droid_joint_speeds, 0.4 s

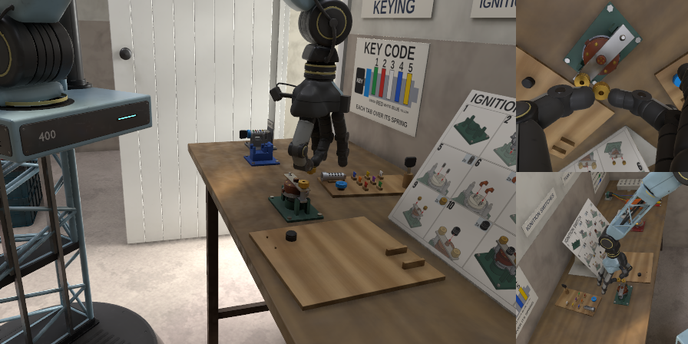R joints -5 31 22 115 -17 38 -47, 596 228 103, -1 0 -100, 8 100 0, 14, tips 0 -20 158, 30 98 175, 0 17 160, -30 95 176. Torso joints 469. Camera 887 -555 376, -44 83 -33, 88 48 3

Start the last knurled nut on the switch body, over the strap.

[0.26, 0.01, 0.39, 0.12, -0.33, 0.02, -1.22, 1.00, 0.000, 0.000, 0.000, 0.000, 0.000, 0.000, 0.000, 0.000, 0.000, 0.000, 0.000, 0.000, 0.000]
